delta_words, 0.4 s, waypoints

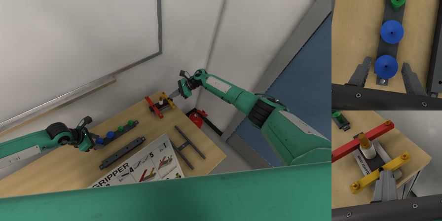R 34 686 583, -77 64 -10, -13 -1 99, 0. L -334 706 303, 32 91 25, 62 0 -79, 56. Base. Camera 742, 0 82 57, 100 0 0

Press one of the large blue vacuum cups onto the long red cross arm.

R down 8 near 1 tipright 1 L away 1 tipaway 0 close 28 B500500500
